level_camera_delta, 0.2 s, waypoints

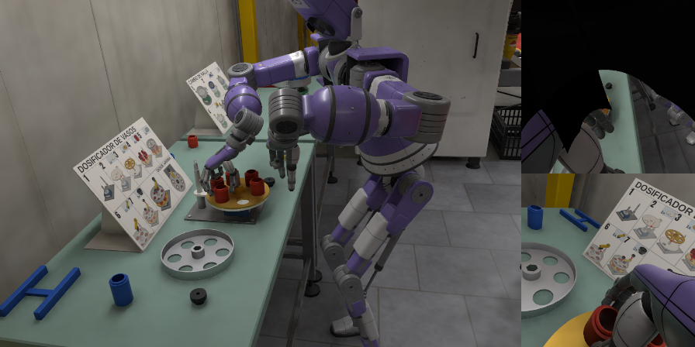R -168 606 1168, 1 99 -16, -100 0 -10, 47, tips 15 15 125, 24 77 126, 7 78 125, -10 43 57. L 31 451 904, 0 100 0, 13 0 -99, 51, tips 15 -14 125, 24 -80 125, 6 -80 126, -10 -40 66. Base. Camera 713, -3 43 90, 100 8 0

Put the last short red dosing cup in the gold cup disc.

R500500500500500500504t500498500i500503500m500502500r500497507 L500500500500500500501t500500500i500500500r500500500 B500500500
